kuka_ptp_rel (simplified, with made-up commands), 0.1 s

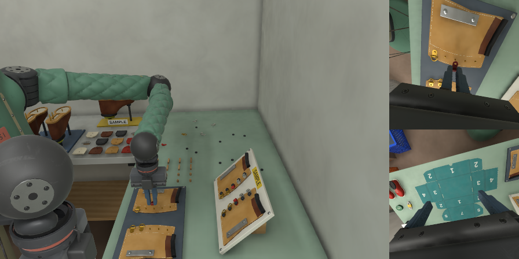R joints 6 105 1 122 106 -87 31, 548 -541 323, 0 0 -100, 0 100 0, 110. L joints 77 33 -93 125 75 -88 2, 555 6 60, 0 0 -100, 100 0 0, 10. Torso joints 635. Base. Camera 734 -809 707, -3 90 -43, 100 1 -4

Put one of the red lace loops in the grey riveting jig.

L: PTP_REL {A1 -0.31, A2 -0.03, A3 -0.32, A4 -0.10, A5 -0.42, A6 0.20, A7 -0.49}
L: GRIP(0.0)
